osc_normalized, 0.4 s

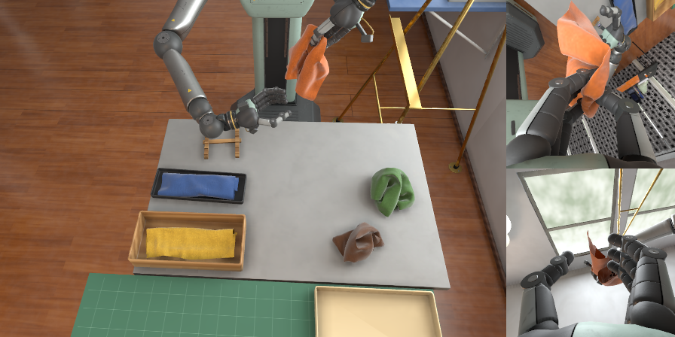R 636 31 1009, -21 96 21, -98 -21 0, 49, tips 0 -34 145, 23 32 147, 0 33 147, -23 33 147. L 570 114 1197, -1 -61 -79, 67 -60 44, 0, tips 0 6 145, 23 7 143, 0 -11 150, -23 8 143. Base. Camera 1421 11 1870, -54 -6 -84, -5 100 -4

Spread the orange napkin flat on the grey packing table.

[0.000, 0.000, 0.000, 0.001, 0.002, 0.006, 0.21, 0.000, 0.000, 0.000, 0.000, 0.000, 0.000, 0.000, 0.000, 0.000, 0.000, 0.000, 0.000, 0.002, -0.003, -0.001, 0.000, 0.000, 0.000, 1.00, 0.000, 0.000, 0.000, 0.000, 0.000, 0.000, 0.000, 0.000, 0.000, 0.000, 0.000, 0.000, 0.000, 0.000, 0.000]
